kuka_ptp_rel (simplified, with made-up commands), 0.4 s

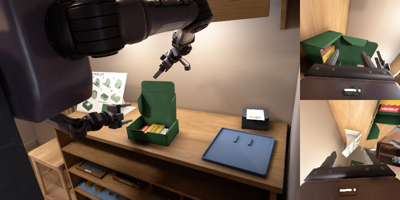R joints 93 23 -115 57 -18 38 56, 702 -13 1113, 22 75 -62, -95 3 -31, 89. L joints 18 35 -83 95 58 -21 -48, 510 85 945, 96 -16 -21, 23 7 97, 70. Torso joints 867. Base. Camera -259 -533 1368, 79 50 -35, 49 -86 -12

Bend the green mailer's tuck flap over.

R: PTP_REL {A1 -4.67, A2 -6.19, A3 -1.25, A4 -12.56, A5 2.52, A6 7.05, A7 -3.64}
L: PTP_REL {A1 3.14, A2 -4.93, A3 -0.43, A4 -7.23, A5 -3.72, A6 2.76, A7 -2.31}
